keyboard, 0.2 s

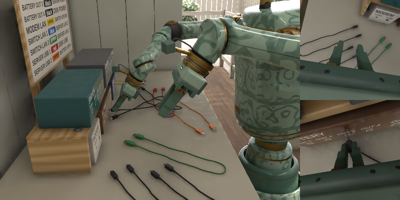R -146 457 1018, -57 82 -2, -2 2 100, 11. L 27 283 619, -57 82 -1, -1 1 100, 30. Base. Camera 1324, -1 39 92, 100 2 0

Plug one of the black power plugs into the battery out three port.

R> a7 x11
